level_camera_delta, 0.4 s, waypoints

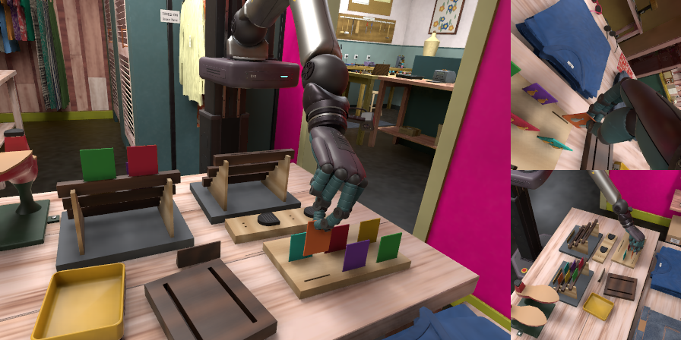R 117 241 425, -30 94 -17, 40 -4 -91, 0, tips 15 38 124, 23 51 125, 7 51 125, -10 41 57, -22 41 51. Base. Camera 355, 2 36 93, 100 -6 0

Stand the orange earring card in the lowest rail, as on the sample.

R456445583500500500500t501509497i499495498m499496498r499501499l501499501 B499500500
